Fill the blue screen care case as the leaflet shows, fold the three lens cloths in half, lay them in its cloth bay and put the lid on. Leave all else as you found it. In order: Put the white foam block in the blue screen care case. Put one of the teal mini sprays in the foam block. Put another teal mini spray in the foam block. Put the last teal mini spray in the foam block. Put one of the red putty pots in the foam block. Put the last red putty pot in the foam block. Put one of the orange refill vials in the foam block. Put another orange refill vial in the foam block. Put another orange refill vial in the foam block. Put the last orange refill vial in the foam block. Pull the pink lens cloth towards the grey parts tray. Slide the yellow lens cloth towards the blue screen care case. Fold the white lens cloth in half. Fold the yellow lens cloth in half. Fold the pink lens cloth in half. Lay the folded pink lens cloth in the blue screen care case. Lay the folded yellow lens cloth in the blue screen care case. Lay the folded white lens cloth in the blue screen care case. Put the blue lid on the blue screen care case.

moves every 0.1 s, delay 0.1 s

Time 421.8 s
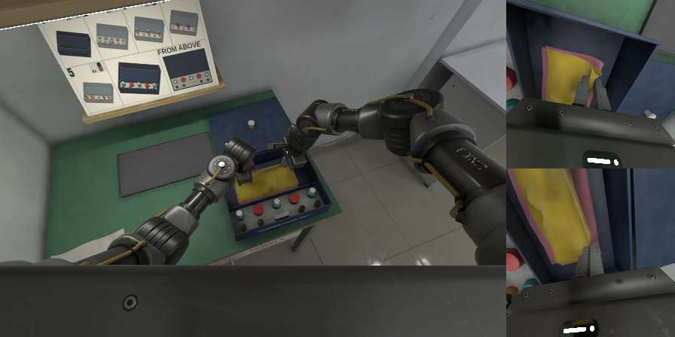C559 R528694369485598512470483594002e573586326 L487694355498598517469483594010e447633280 E500560

R495513514 L495513513499500499500
R496510511 L496510511
R498506506 L498505506
L499502502500500500500
hold
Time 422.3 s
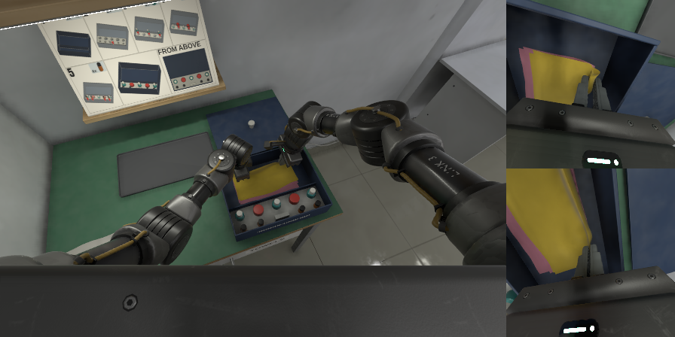C559 R526699373485598511470484594002e561591324 L486699360499599516469484594010e449630285 E500560

hold
hold
R500501502500500500513 L500501502500500500510
R499502503500500500515 L499502503500500500506
R498502504 L499502504
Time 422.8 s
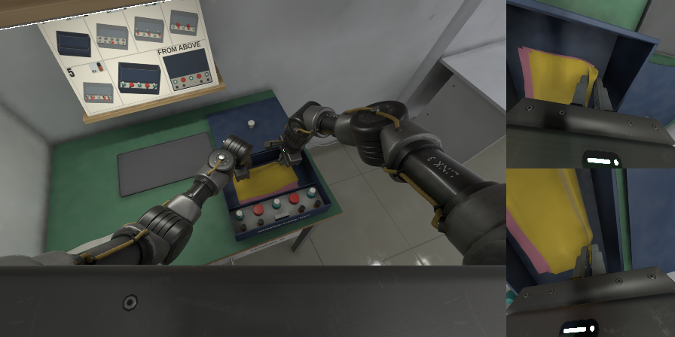C559 R526699374485598512470484594014e561591324 L486699361499599516469484594020e449630285 E500560

R498501504 L498501503500500500497
R499499503 L499499503
R500497502501500500500 L499497502
R500492502 L499492502501500501500
R500488501502500500503 L500488501502500501500
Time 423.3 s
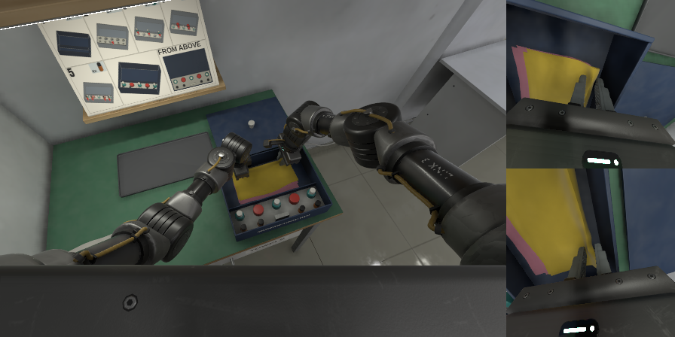C559 R526699375485598512470484594017e558592323 L485699362499599516469484594017e449629287 E500560

R500486500502500501500 L500486500503500501500
R500485497502500501504 L501485497502500500504
R503483493500500500500 L502484492
R504481487498500499503 L504481487500500500503
R506478482497500499500 L506479481
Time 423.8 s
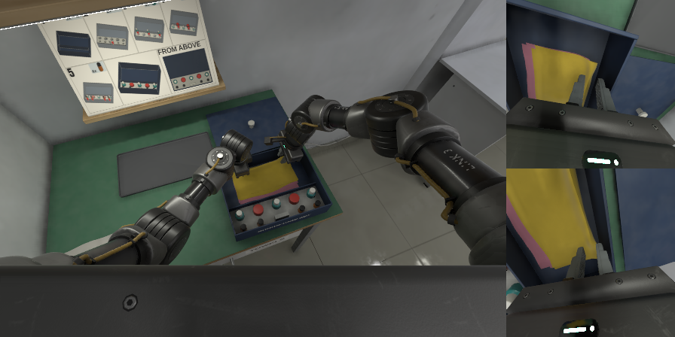C559 R526692374485598514470482594024e567587326 L485692361498598519469481593024e447630284 E500560

R507476478496500499503e524478507 L507476479
R507475479496500499500 L507476479
R507477480496500499500 L507478480500500500504
R505483485496500499500 L505483485
R503488489 L503488489
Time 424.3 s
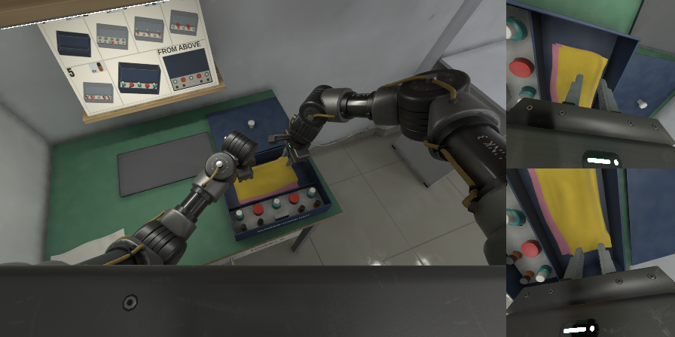C559 R529681365486599509470487594027e578577328 L489681352498598519469481593028e445634278 E500560

R501494494
hold
L500500500
hold
R500500500
hold
L499500500
R495500499500502500500 L495500502500502501500
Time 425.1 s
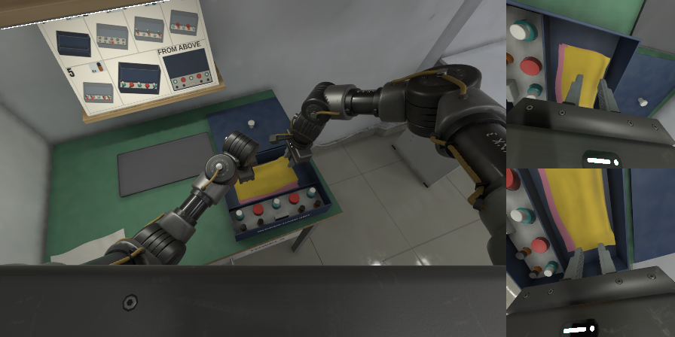C559 R530679363487599507470489595027e580575329 L489679350498598519469481593028e445634277 E500560

R490500498500504500503 L489500503500504501500
R482499495499506500500 L481499506500507502500
R477499493499509501504 L474499507499509502503
R469499491499512501500 L467499510499511503500
R464499490499514501500 L462499511499513503504
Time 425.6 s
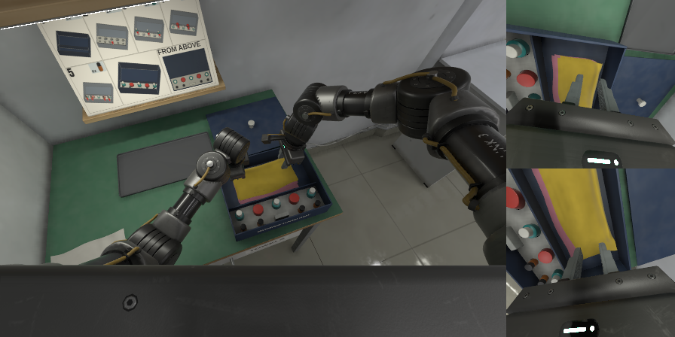C559 R523678361487599507479490597031e577576329 L481678352497598519479481596031e443635276 E500560

R461499489499515501500 L458499512499515503500
R459498489499517502503 L455499513499516503500
R460499489500517502500 L457499512499516504500
R461499488500516501500e471508497 L460499510499515504503
R463500486500515501500e471506497 L466500507500515505500
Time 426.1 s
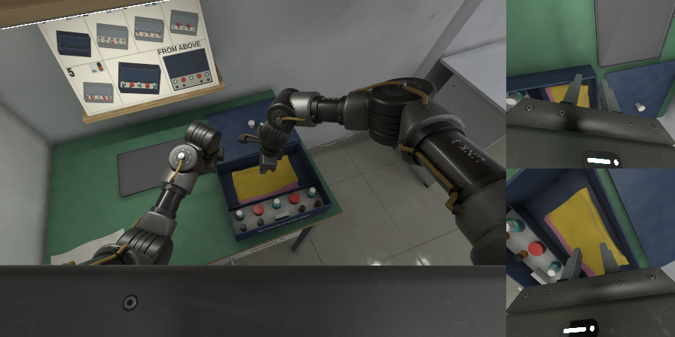C559 R505678356486599510505491599034e565581328 L462678358497598518504482598035e438636276 E500560

R464501485500515502500 L470500505501515505500
R466501485500515502500 L473501503501514505500
R467501485500515502503 L473500503501514504500
R468500485500514502500 L474501503500514504500
R468501485500514502500 L474501503500514504503
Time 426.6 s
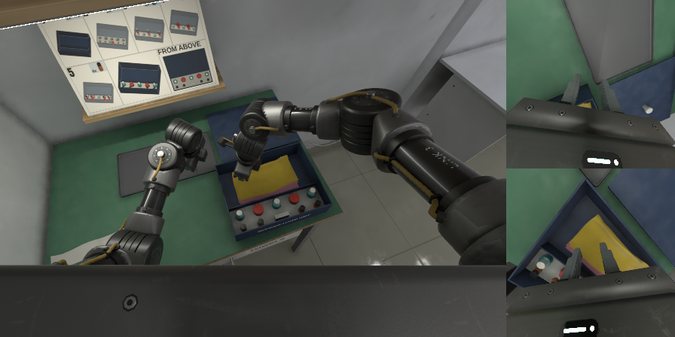C559 R488678349487598513529492595035e552585326 L448678360494598520529483594035e433636275 E500560

R472500487500513502500 L478501503500512504500
R476501489500511502500 L482501502501510503500
R483500492500508501500 L486500501501507503500
R488501494500505501500 L490500501500505502500
R493500497
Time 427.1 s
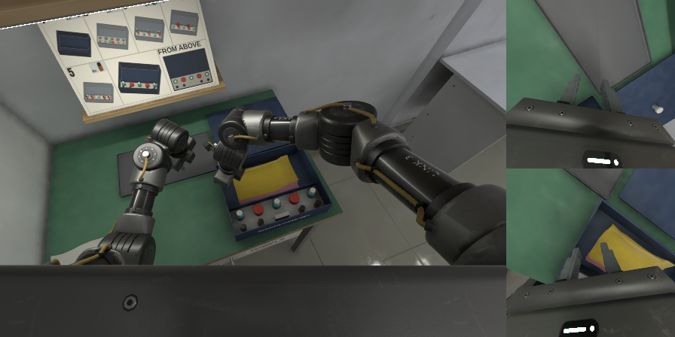C559 R476679344487598515546493588037e542589322 L439679361492597522545484588038e429636275 E500560

hold
R500499500500500500500
hold
hold
R500500500 B500500502
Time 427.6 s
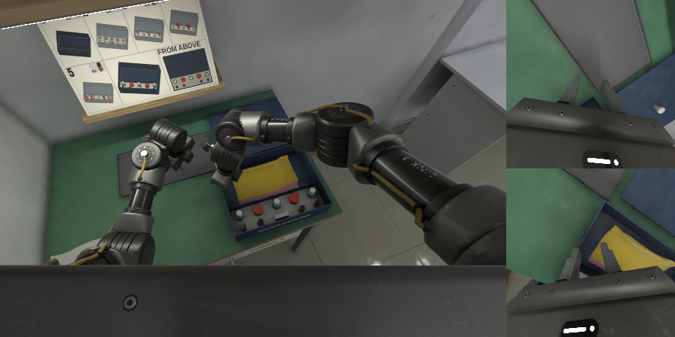C559 R475679343486598515547493588037e541589322 L438679361492597521547485587038e428636275 E500560

B500500510
B500500521
L498500499 B500500533
R498500499 B500500543
B500500553
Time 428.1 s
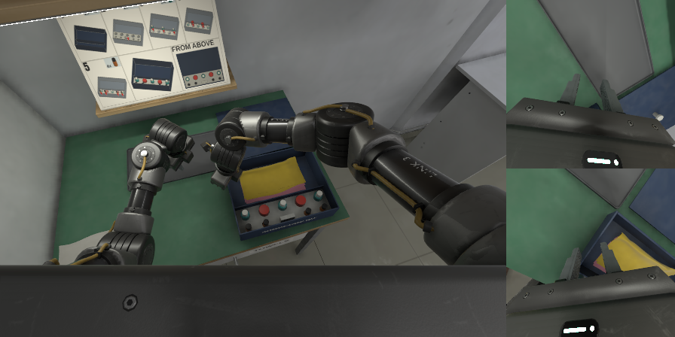C559 R475679343486598515547493588037e542589321 L438679361492597521546485587038e429636276 E500560

L499500499 B500500562
B500500570
R499500500 L499500499 B500500575
B500500579
B500500584
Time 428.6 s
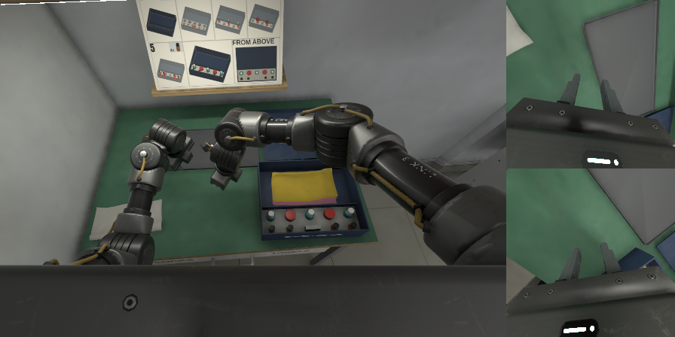C559 R475679343486598515547493588037e543589320 L437679361492597521546485587038e430636277 E500560

B500500585
B500500583
B500500582
B500500578
B500500573
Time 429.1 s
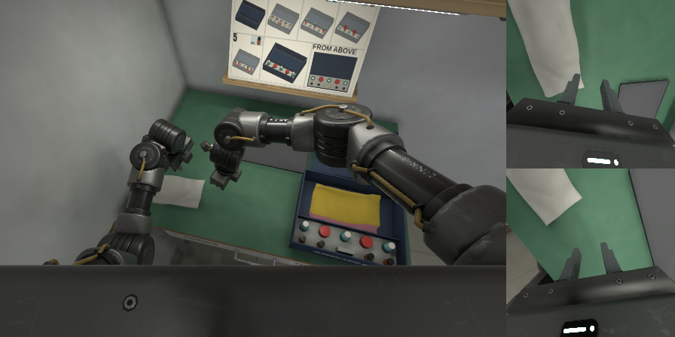C559 R475679343486598515547493588037e543589320 L437679361492597521546484587038e430636277 E500560

B500500566
R501499500 B500500559
B500500549
B500500539
L502499500 B500500528
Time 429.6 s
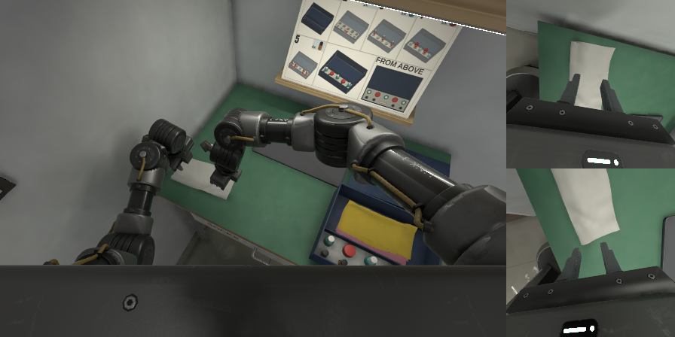C559 R475679343486598515547493588037e542589321 L438679361492597522546484587038e430636276 E500560

R502500500 B500500517
L503500501
L502500501
R501500500
hold
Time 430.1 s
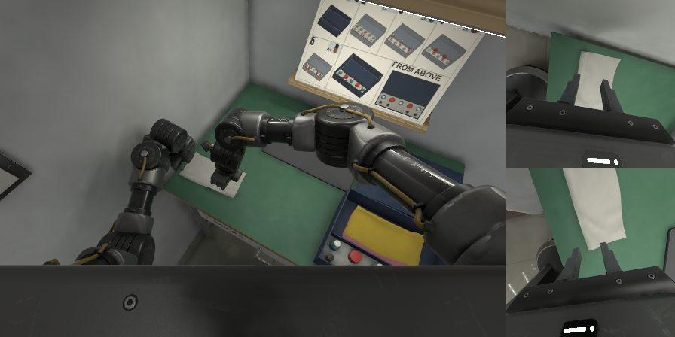C559 R475679343486598515547493588037e541589322 L438679361492597522547484587038e428636275 E500560

hold
hold
R499506500 L499506500499500501500
R498513499499499500500 L497513499497499501500
R496522498498498501500 L495522498496498502500
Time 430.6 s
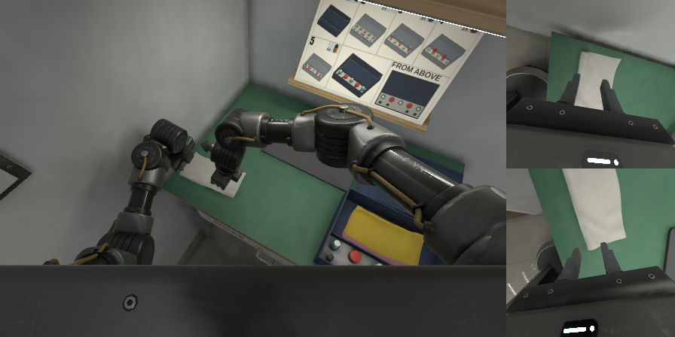C559 R475680344486598515547493588037e541589322 L438680361491597521547486587038e428636275 E500560

R494527498498498501500 L493527498495498503500
R495530498498498501500 L493530498495498503500
R495528499499498501500 L494528499495498503500
R498525499 L497525499496499502500
R499523499 L498522500497500501500
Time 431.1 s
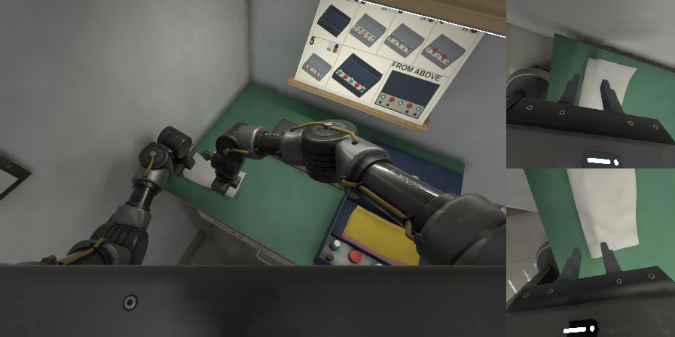C559 R473692343485598511544497590037e536595317 L435693361487598512544495590038e425634279 E500560

R500520500499500501500 L499520499498500501500
R500517500 L500518499
R500513500 L500514500
R500510499 L500510500500500500500
R500509500 L500508500
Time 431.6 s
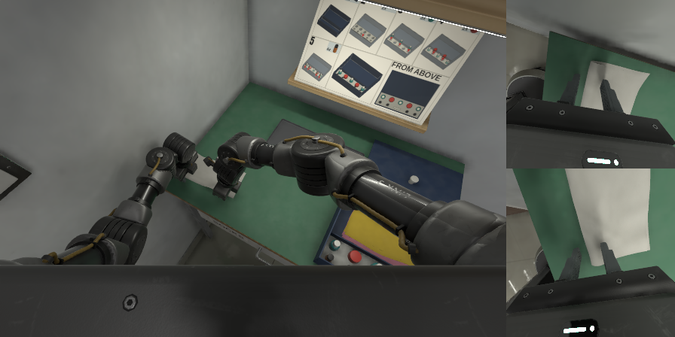C559 R473701343484598510544498590037e531600312 L435701361485598510544498590038e424633282 E500560

R500508500 L500507499
L500505499
hold
hold
R500501500
hold
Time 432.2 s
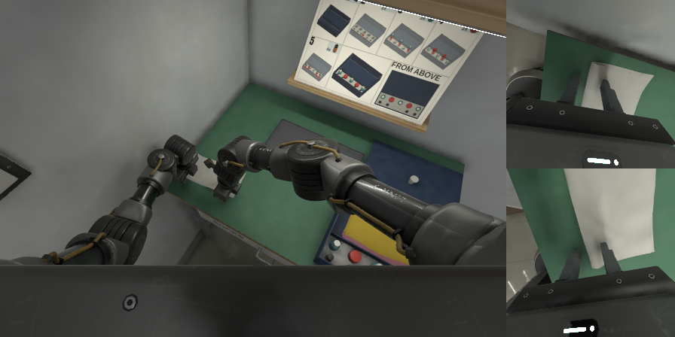C559 R472703343484598511544498590037e529601310 L434703360485598510544497590038e423632282 E500560

L500501500
R501501500500500500497 L501501501500500500496
R501501501
R501501502500500500493 L501501502499500500492
R501501503 L502501503
R501501502500500500497 L501501503500500500496
R501501503 L501501503
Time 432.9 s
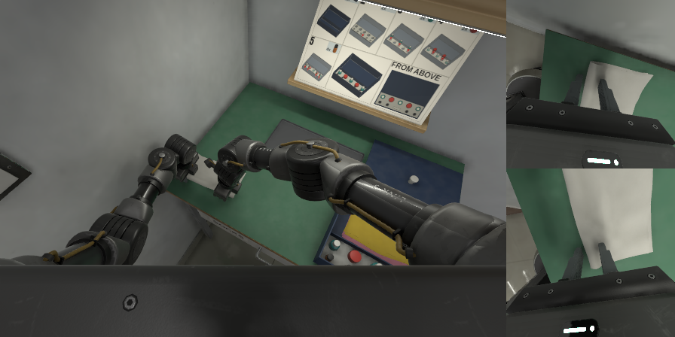C559 R473703344484598511544497590027e528601310 L435703361485598509544498590026e424632283 E500560

R501501502500500500496 L501501503500500500497
R502501503
R502501502500500500497 L501501503500500500497
R502501503 L501501503500500500500
R502501503500500500496 L501501503500500500496
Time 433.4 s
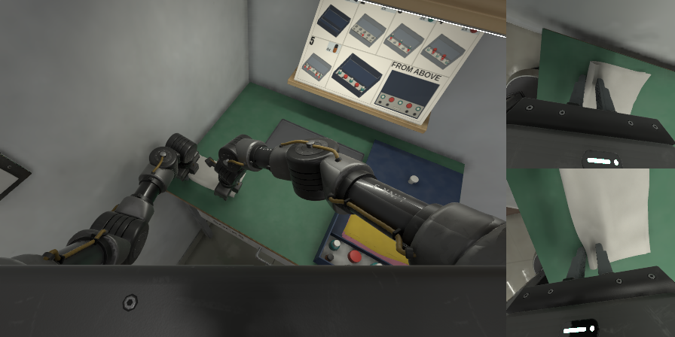C559 R473703344484598511544497590020e529601310 L435703362485598510544498590019e424632284 E500560

R502501503 L501501504
R502501504499500500495 L501501504500500500496
R502501504 L502501504
R502501505500500500493 L502501504500500500493
R503501505501500500493 L502501505500500500493
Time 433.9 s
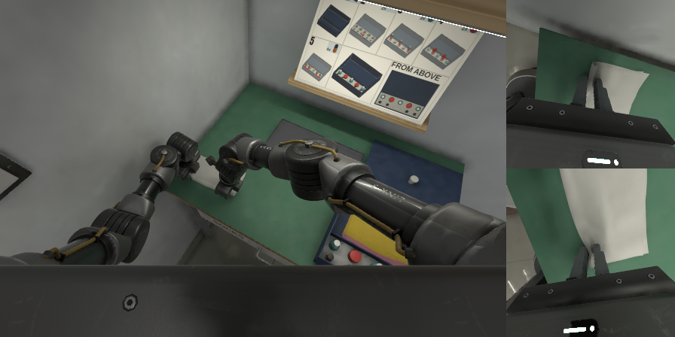C559 R474703345484598510544498590007e528601310 L436703363485598509544498590009e425631286 E500560

R503502505500500500495 L502502506
hold
hold
hold
hold
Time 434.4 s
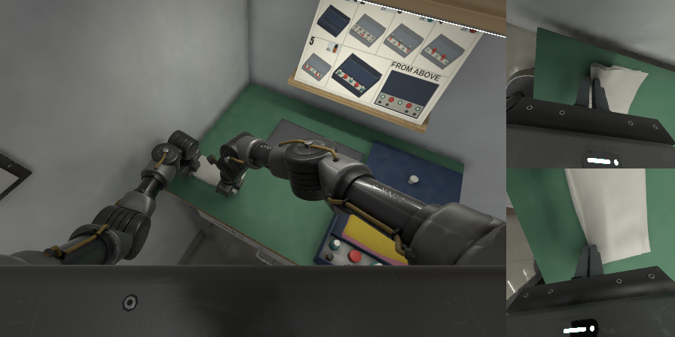C559 R474703347483598510544498590002e527600311 L436703364485598509544498590006e425630287 E500560

hold
R500500502 L501501502
R500498501 L500500502
R500497501 L500498501
R500495500 L500497501
R500492500501501500500 L500493501501500499500
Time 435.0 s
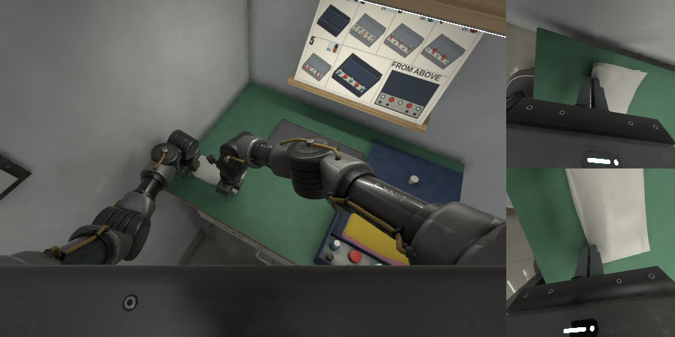C559 R474702346484598510544498590002e528600310 L436702364485598509544498590004e425630286 E500560

R500487500 L501488501502500499495
R500483500501501499500 L501483502502501498500
R502481500501501499500e510488512 L502480502502501498500
R502479501502501499500 L502479503503501497500
R504478502502501499500 L505478503503501497500
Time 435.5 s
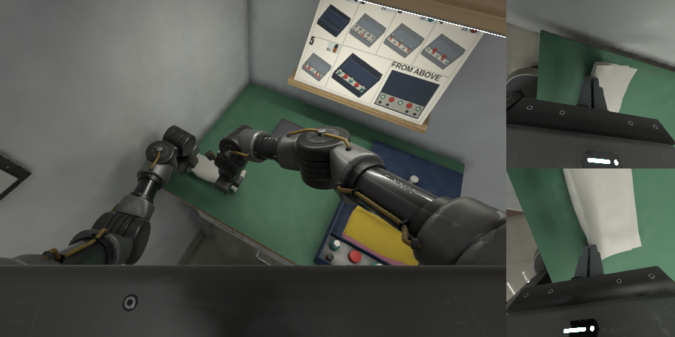C559 R474696347485598513545495589002e533598314 L437696365488599512545495589002e425632284 E500560

R507475503502501499500 L508475505504502496500
R509472503502501499500 L511472507504502496500
R511470505502501498500 L511471508505502495500
R510470505502502498500 L512470508505502495500
R509472505502502498500 L511472507505501495500
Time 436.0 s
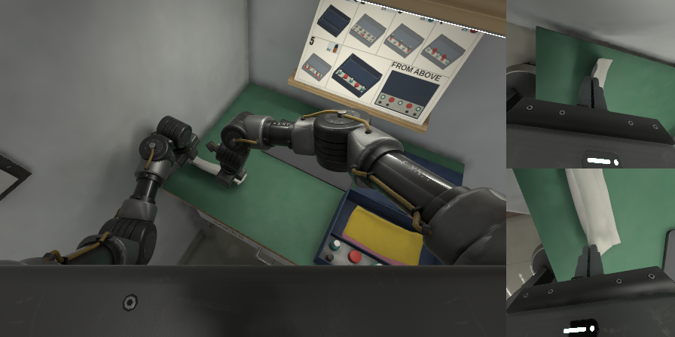C559 R478683348487598517547491588002e541591321 L441683367496598519547485587002e429633282 E500560

R508475504502501499500 L510474506504501496500
R507480503502501499500 L508480505503501497500
R505486502 L506485504502501498500
R503493501 L503492503
R501497501 L501497501501500499500
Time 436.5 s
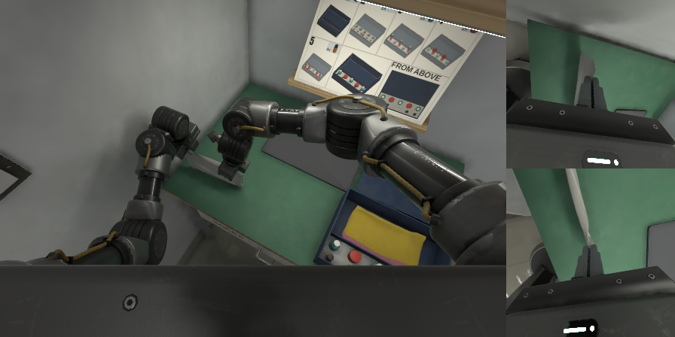C559 R481673350489597520548488587002e545586324 L445673370501597524547478585002e435633282 E500560

L500500500
hold
hold
hold
hold
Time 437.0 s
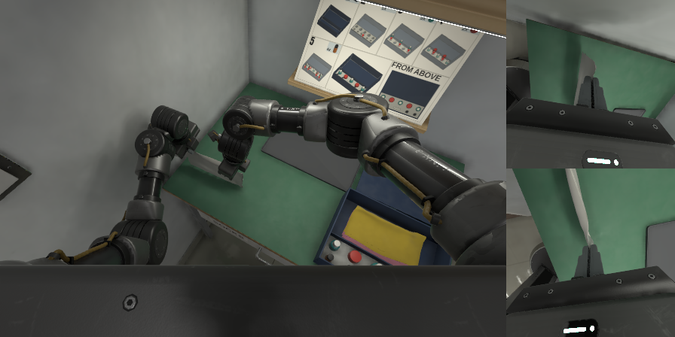C559 R482673350489597520548488587002e546586325 L445673370502597525547477585002e436633281 E500560

hold
L500499501
hold
L501499500
hold
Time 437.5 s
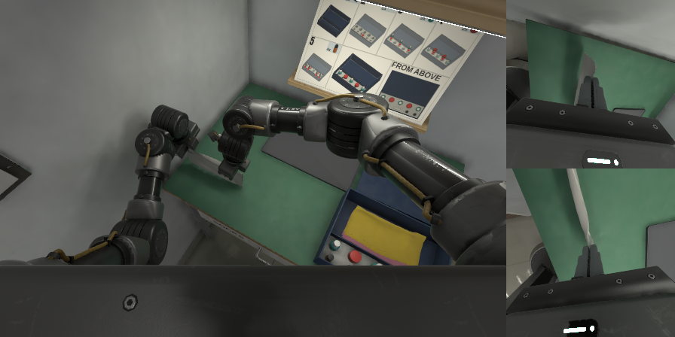C559 R482673350489597520548488587002e546586325 L445673370502597525547477585002e436633282 E500560

hold
L500500500
hold
hold
hold
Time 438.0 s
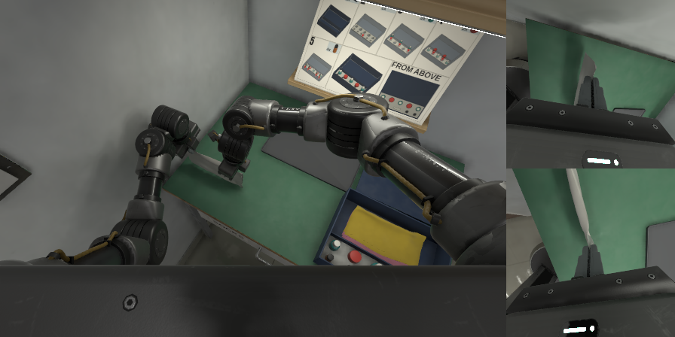C559 R482673350489597520548488587002e546586325 L445673370502597525547477585002e436633282 E500560

hold
hold
hold
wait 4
R500496497501499500500 L499496495501499499500
R501492493502498499500 L499493490502498498500
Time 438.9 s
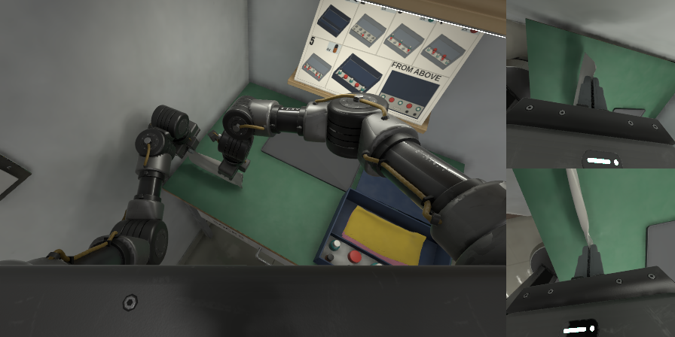C559 R482673350489597520548488587002e546586325 L445673370502597525547477585002e436633282 E500560

R501488490502496499500 L498489485503497498500
R501487488502496499500 L498488482503496498500
R500488489501496499500 L498488484503496498500
R500491492501497499500 L499491488502497498500
R500495496e500493503 L500495493
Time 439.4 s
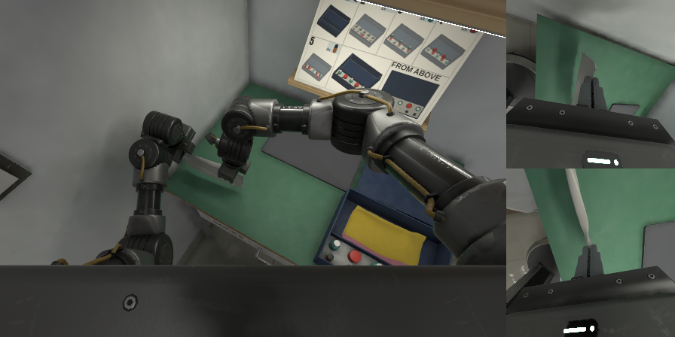C559 R482668345489597522543485589002e548584326 L444667364504595530542471586002e439636275 E500560

Re500496502
L500500500
hold
R500499499
hold
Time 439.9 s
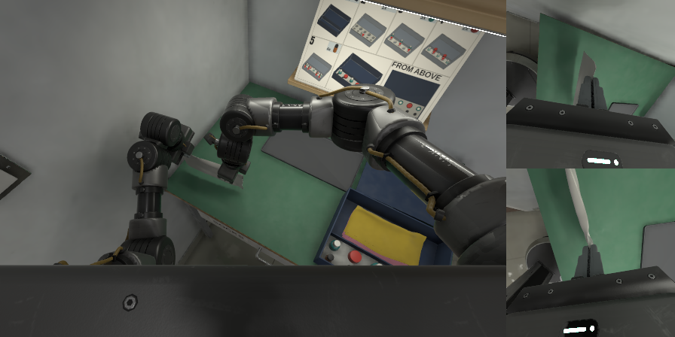C559 R482667345489597522542484589002e547582326 L444666362504595530541471587002e440637273 E500560

hold
hold
hold
L499500500
hold
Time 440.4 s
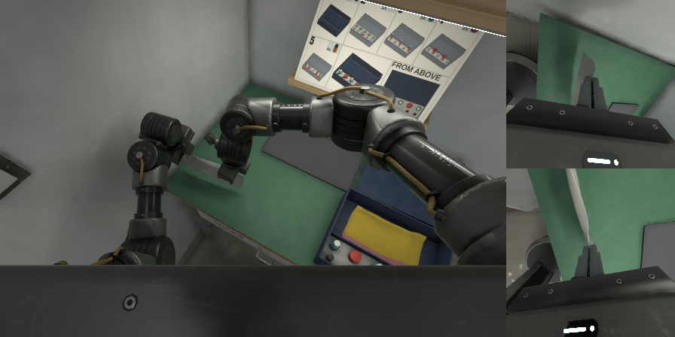C559 R482666344489597522542484589002e548582326 L444666362504595530541471587002e440637273 E500560

R500500500
hold
hold
hold
B500500493
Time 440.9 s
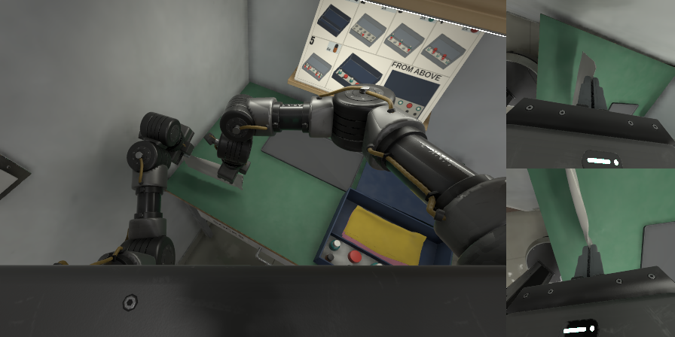C559 R482666345489597522542484589002e548582326 L444666362504595530541471587002e440637273 E500560

B500500480
R501500500 B500500464
R503500500 L503499500 B500500450
B500500437
L503499500 B500500429
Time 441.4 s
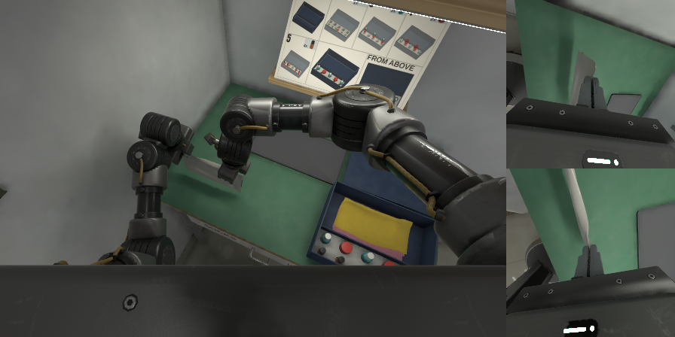C559 R482667344490597522542484589002e546582327 L444667362504595530541471587002e439637271 E500560

B500500425
R501499500 L500500500 B500500424
L500500500 B500500428
B500500433
R499500500 B500500444
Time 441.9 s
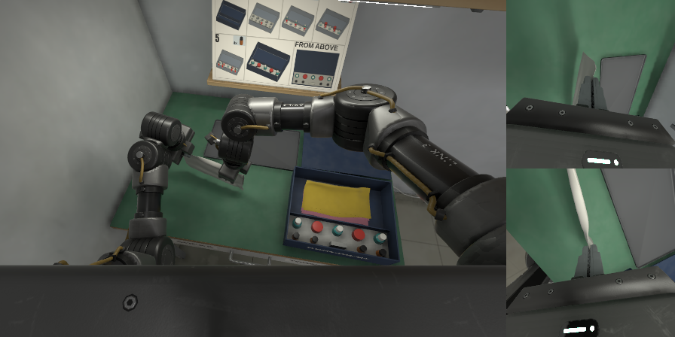C559 R482666345489597522542485589002e546582328 L444666363504595530541471587002e439637271 E500560

L499500499 B500500455
R498500499 B500500470
L498500499 B500500487
R497500499 L497500499
hold
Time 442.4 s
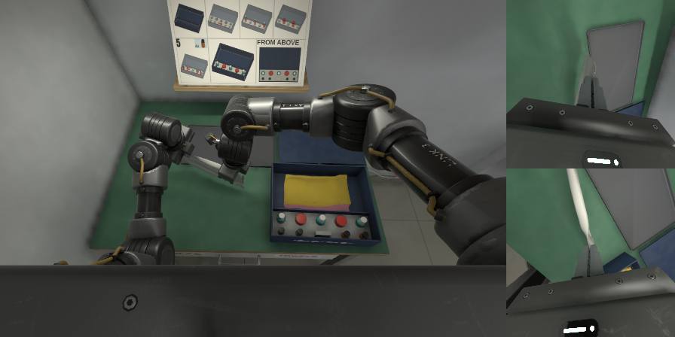C559 R482666345489597522542485589002e548582326 L444666362504595530541471587002e440637273 E500560

R499500500
hold
hold
hold
hold
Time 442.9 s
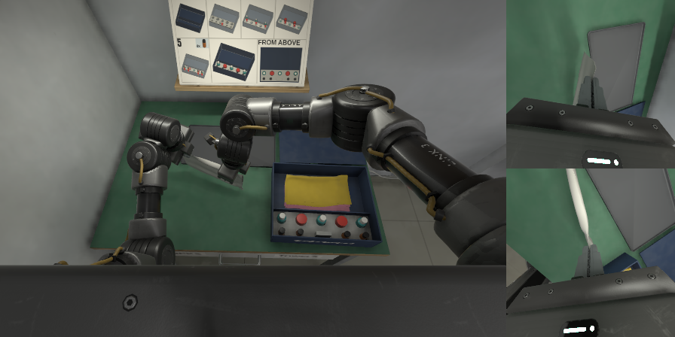C559 R482667345489597522542484589002e547582326 L444666362504595530541471587002e440637273 E500560

hold
hold
hold
hold
hold
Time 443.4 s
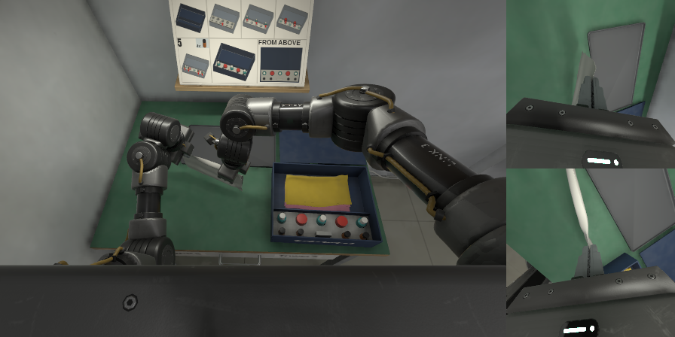C559 R482667345489597522542484589002e548582326 L444667362504595530541471587002e440637273 E500560

hold
hold
hold
hold
hold
hold
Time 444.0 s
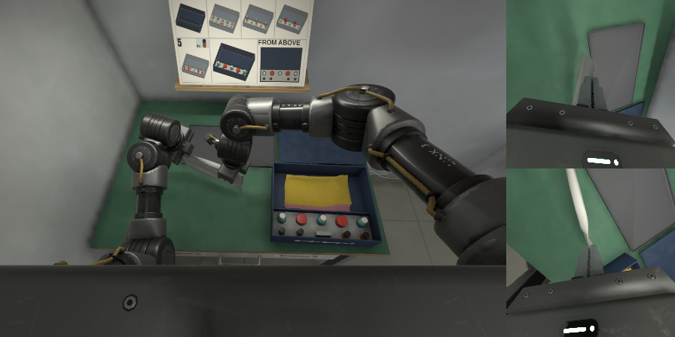C559 R482667345489597522542484589002e548582326 L444667362504595530541471587002e440637273 E500560

hold
hold
R500500496500499500500 L500500494500499500500
R501500492500497500500 L499500487500497500500
R501500486499494500500 L498500478499494499500
R501500482499492499500 L497501472499493499500
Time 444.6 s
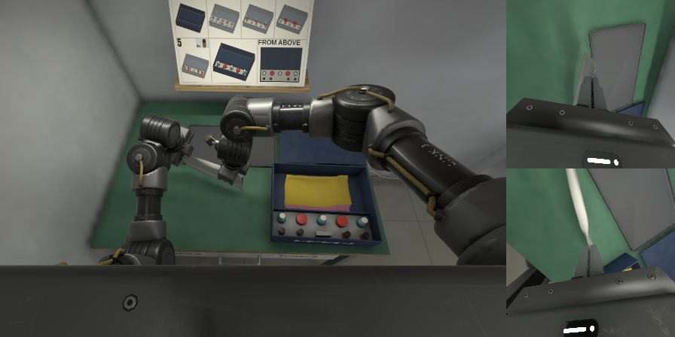C559 R482667343489597522541484590002e548583326 L444666360504595530539471587002e440637270 E500560

R501501479499491499500 L497501466499491498500
R501501477499490499500 L496501463499490499500
R501501477499490500500 L496501463498490499500
R501500478499490500500 L497501465498491499500
R501501479499491499500 L498501467499492498500
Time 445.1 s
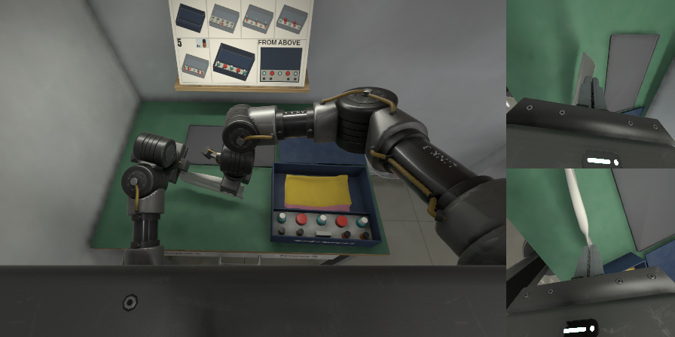C559 R482667334487597519527485595002e550584326 L442667345501596529526472592002e440641257 E500560

R500501481500492499500e497495502 L498501469500493498500
R499501481500492499500e494488504 L498501471500493498500
R499501482501492499500 L498501471499493498500e504501472
R500501482500492499500 L499501471499493498500e503500472
R500501482500493500500 L499502471500493498500e502500471
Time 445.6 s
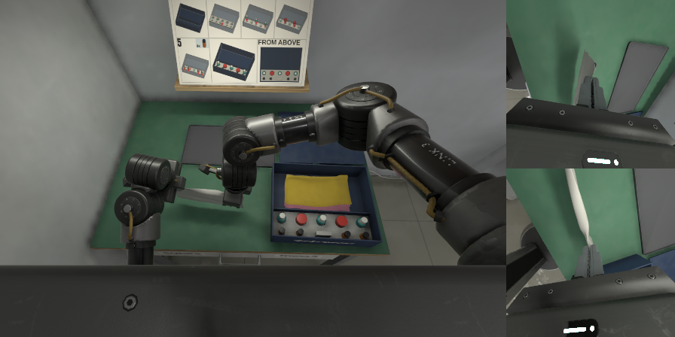C559 R482667325486598517513485598002e549582327 L441667330501596528513472595002e441642243 E500560

R501501483500493500500 L499502472500493499500e500499472
R500502484501494499500 L499501474500493499500e500498474
R500503486501495499500 L499503479499495499500e499498480
R499504488 L499505484
R499506491 L499507489498499500500
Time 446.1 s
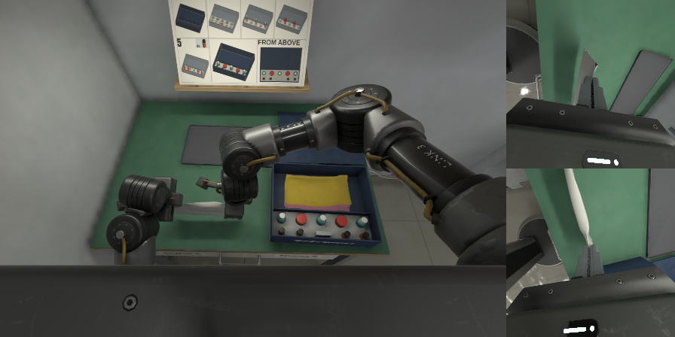C559 R482668317485598516503484599002e547583326 L440668318500596528502472596002e441642230 E500560

R499507493 L500506492
R500505495 L500505495
hold
hold
hold
